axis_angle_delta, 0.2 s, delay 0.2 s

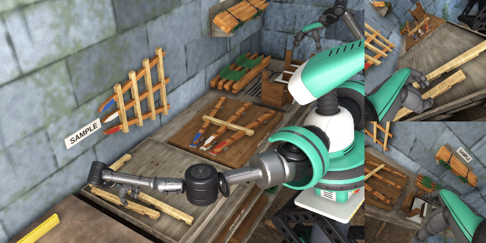R 358 -399 345, 0 0 -100, 100 0 0, 96, tips 15 -12 123, 21 106 124, 4 106 125, -13 107 122, -28 104 102. L 492 550 53, 0 1 -100, -28 96 1, 31, tips 15 -24 124, 24 -69 125, 7 -69 125, -10 -40 66, -22 -39 60. Base. Camera -322 1020 959, 62 -57 -54, -71 -70 -6

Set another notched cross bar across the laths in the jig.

right position: 0.0 0.0 0.0
left position: -0.1 0.1 -1.7; rotation: -0.96 -0.27 0.00 0.5; gripper: 2.9; thumb: 0.0 -0.1 0.0; index: 0.0 0.1 0.0; middle: -0.1 0.1 0.0; ring: 0.0 0.0 0.0; little: 0.1 -0.1 -0.1
base: 0.0 0.0 0.0
